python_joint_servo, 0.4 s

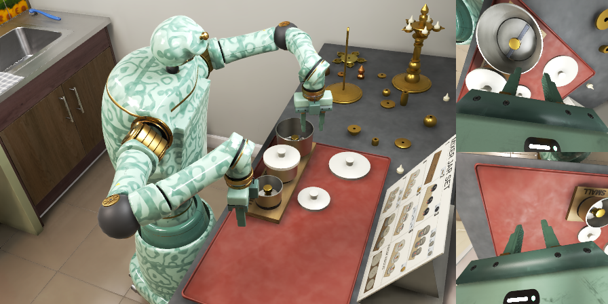R joints 147 76 -118 127 146 -117 82, 389 -337 176, 0 1 -100, -13 99 1, 37. L joints 111 26 -88 96 137 -117 33, 514 90 152, 0 1 -100, 97 24 0, 43. Torso joints 230. Base. Camera 638 -1120 1061, -25 73 -63, 96 25 -9
right.servo_j([2.560, 1.322, -2.063, 2.220, 2.555, -2.044, 1.427])
right.gripper.move(0.037)
left.servo_j([1.944, 0.446, -1.539, 1.669, 2.394, -2.036, 0.581])
left.gripper.move(0.043)
torso.move(0.230)
base.move(0.000, 0.000, 0.000)

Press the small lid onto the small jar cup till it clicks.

right.servo_j([2.584, 1.450, -2.061, 2.173, 2.596, -2.209, 1.371])
left.servo_j([1.923, 0.167, -1.606, 1.387, 2.319, -1.918, 0.811])
